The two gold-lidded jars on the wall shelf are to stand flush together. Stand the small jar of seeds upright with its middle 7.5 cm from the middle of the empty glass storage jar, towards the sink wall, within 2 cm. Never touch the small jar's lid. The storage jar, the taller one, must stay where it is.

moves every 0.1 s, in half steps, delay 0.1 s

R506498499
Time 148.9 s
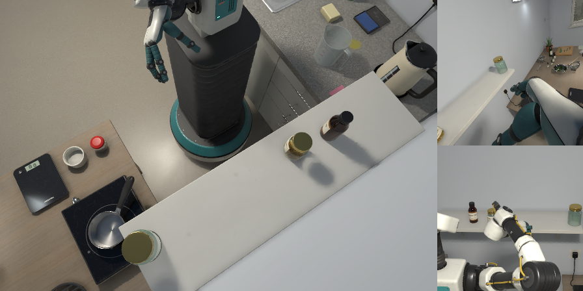C572 R487669357560558445433499426096t515488623i521606624m504606625r487607622l472604602e405647434

R508490491504502493500
R508480478509504476500
R510474466514508465500
R508476462516510462500
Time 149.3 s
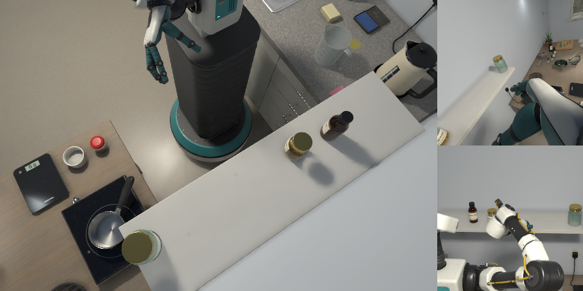C572 R488667355564554446432508427096t515488623i521606624m504606625r487607622l472604602e404648431

R505482463519510464500
R504484467519510464500
R503490468519512464500
R500494469521514465500
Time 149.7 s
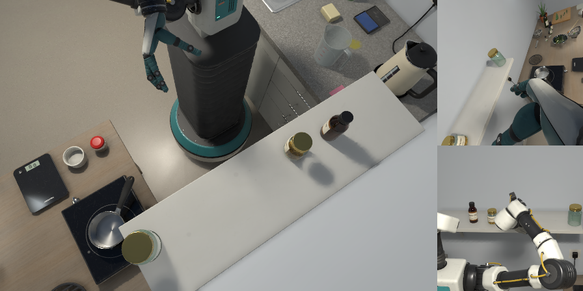C572 R488663348573544447432534435096t515488623i521606624m504606625r487607622l472604602e400655416

R499500470522514467500
R497504472524514468500
R499508476526512469500
R504512477527512470500
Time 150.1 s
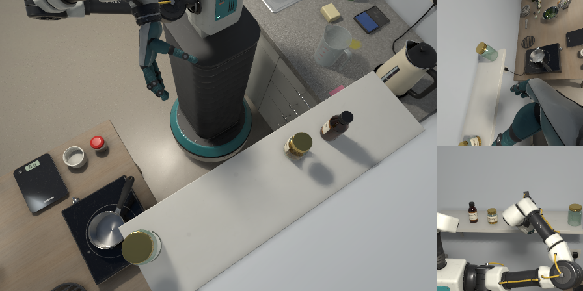C572 R486664343577535446437558448096t515488623i521606624m504606625r487607622l472604602e399665401

R511514481527512470500
R519516480526514469500
R527514480524512468500
R533512478524512468500
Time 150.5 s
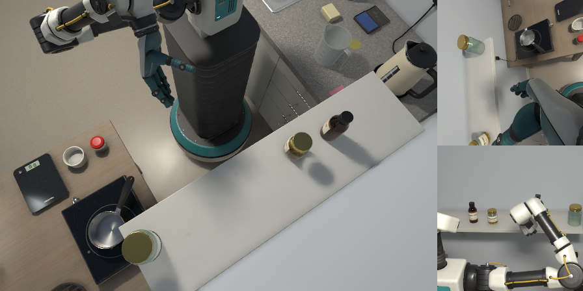C572 R487667339579528446448578464096t515488623i521606624m504606625r487607622l472604602e402677386

R539510478524510468500
R542510478522512467500e515518479
R543508479522512467500e505512491
R543508476521512465500e513520482
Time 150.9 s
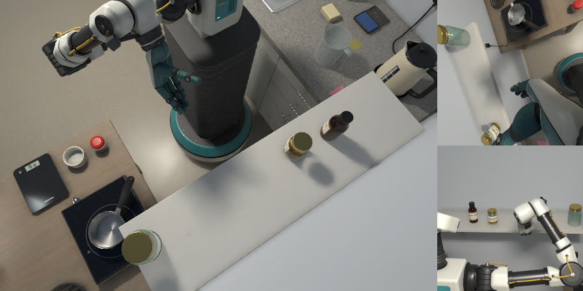C572 R493670334580518443465592480096t515488623i521606624m504606625r487607622l472604602e408686375

R543506476522512467500e519530474
R543506476522512467500e519532474
R540506476522512467500e509516489
R539508478522512467500e506516492
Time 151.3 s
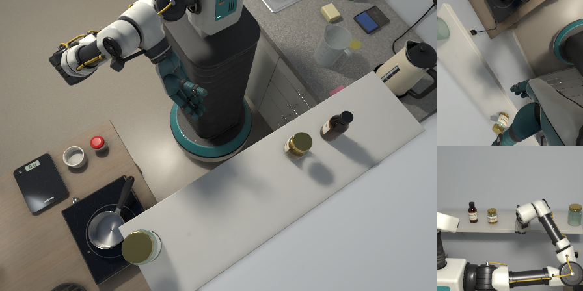C572 R500672329579509439486599497096t515488623i521606624m504606625r487607622l472604602e411691370

R538508482522512467500
R536506485524514468500
R537504489526514469500
R538502495526512469500
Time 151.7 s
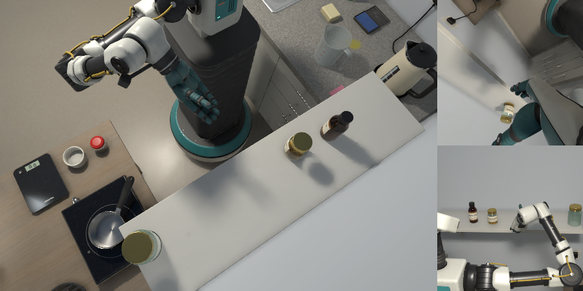C572 R505674326574502433509599512096t515488623i521606624m504606625r487607622l472604602e413695368

R543498505527512470500
R544494513529514472500
R550484518529514472500
R551480514529514472500
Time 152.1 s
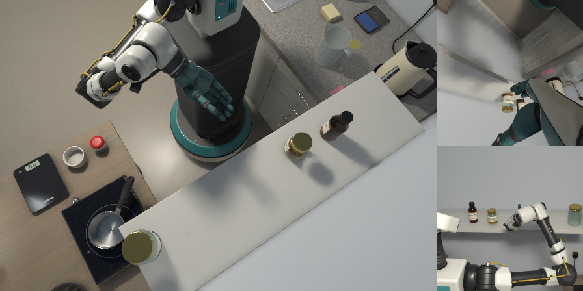C572 R513674326567501426532590530096t515488623i521606624m504606625r487607622l472604602e429708356

R551476511527516473500
R547476506529516475500
R544478500529516475500
R542480496530516473500
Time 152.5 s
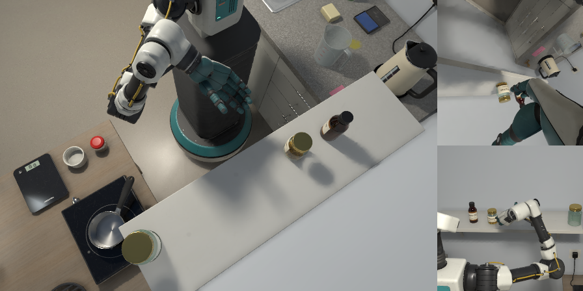C572 R521671327561504421548578540096t515488623i521606624m504606625r487607622l472604602e444712349

R542482493532516474500
R542482493532516477500
R543484492531516479500
R545488490532516480500
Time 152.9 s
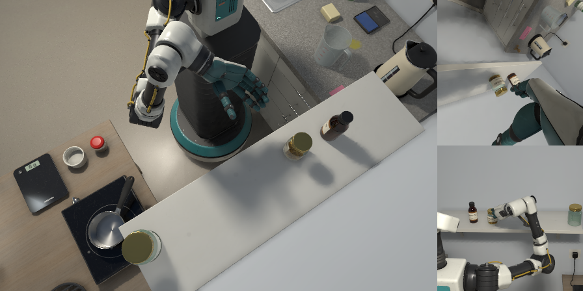C572 R530668325552513415566556549096t515488623i521606624m504606625r487607622l472604602e463714345

R545490490534514481500
R546494489535514483500
R546496489537514484500
R549500488537514487500
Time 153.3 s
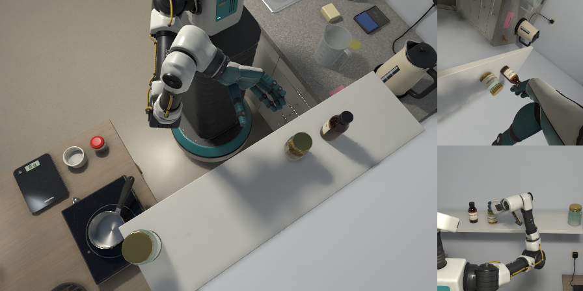C572 R537668322547525415576538553096t515488623i521606624m504606625r487607622l472604602e472714344

R552502491537514489500
R555506493538514492500
R555510496539514494500
R557514498541512495500
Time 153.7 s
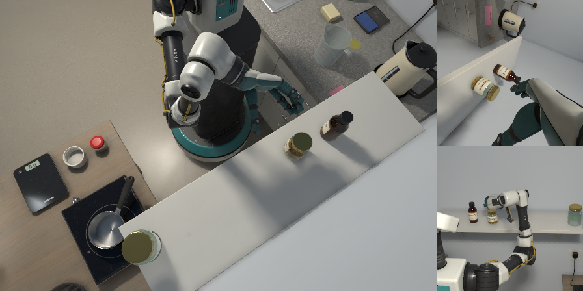C572 R547670319541543420583519553096t515488623i521606624m504606625r487607622l472604602e485714345

R557516500540512499500
R560520503540512502500
R555520506536510504500
R548520508530508504500
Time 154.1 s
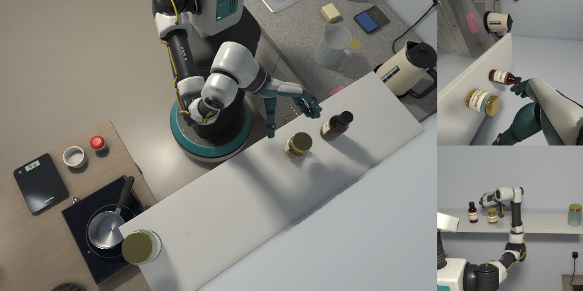C572 R557675319535564431587504549096t515488623i521606624m504606625r487607622l472604602e498713347

R532512508519506503500
hold
R503498505
R500498503500500500500
